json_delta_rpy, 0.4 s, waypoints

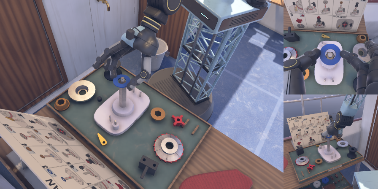R 634 299 201, 62 27 -74, 39 -92 0, 49, tips 0 -38 176, 30 94 176, 0 34 178, -30 94 176. Camera 820 709 699, -33 -51 -79, -88 47 7

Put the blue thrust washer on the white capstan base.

{"arm": {"position": {"x": -3.9, "y": -0.5, "z": -5.3}, "grip": 0.22, "thumb": {"thumb_x": 0.0, "thumb_y": 6.8, "thumb_z": -1.1}, "index": {"index_x": 0.0, "index_y": -0.4, "index_z": 0.2}, "middle": {"middle_x": 0.0, "middle_y": -10.0, "middle_z": -1.8}, "ring": {"ring_x": 0.0, "ring_y": 0.1, "ring_z": -0.1}}}
